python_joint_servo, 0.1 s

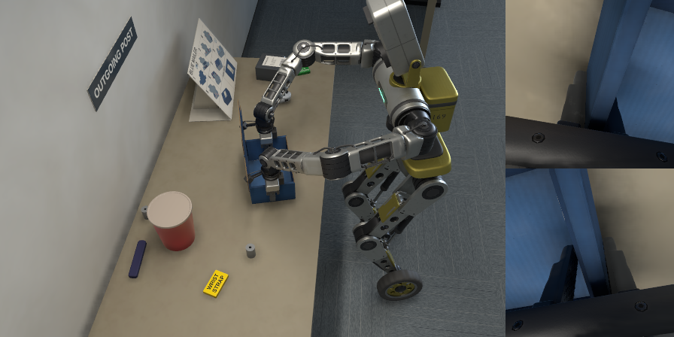R joints 90 19 -112 72 -83 69 -129, 522 -104 33, 0 1 -100, 0 -100 -1, 28. L joints 95 21 -122 73 -76 62 -132, 525 132 29, 2 0 -100, 0 -100 0, 9. Torso joints 375. Base. Camera 572 1340 1501, 1 -68 -73, -99 8 -8
right.servo_j([1.572, 0.336, -1.954, 1.251, -1.441, 1.202, -2.247])
right.gripper.move(0.028)
left.servo_j([1.664, 0.359, -2.130, 1.281, -1.326, 1.089, -2.302])
left.gripper.move(0.009)
torso.move(0.375)
base.move(0.000, 0.000, 0.000)

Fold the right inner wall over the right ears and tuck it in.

right.servo_j([1.576, 0.350, -1.956, 1.254, -1.441, 1.212, -2.259])
right.gripper.move(0.018)
left.servo_j([1.659, 0.356, -2.126, 1.267, -1.315, 1.101, -2.318])
left.gripper.move(0.000)
